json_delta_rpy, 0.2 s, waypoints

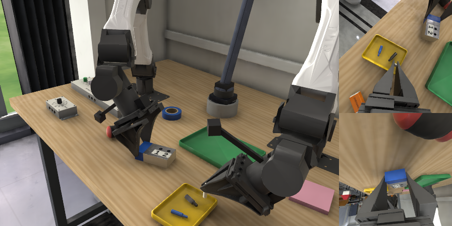R 350 -20 21, -15 55 -82, -97 -26 0, 50. L 385 206 50, 24 -59 -77, -93 -36 -1, 7. Camera 783 451 445, -67 -58 -46, -66 75 2

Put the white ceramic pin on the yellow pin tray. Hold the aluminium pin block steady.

{"right": {"grip": 0.60}, "left": {"position": {"x": 0.5, "y": 0.1, "z": 0.1}, "rotation": {"roll": 0.0, "pitch": -0.1, "yaw": 0.0}, "grip": 0.03}}
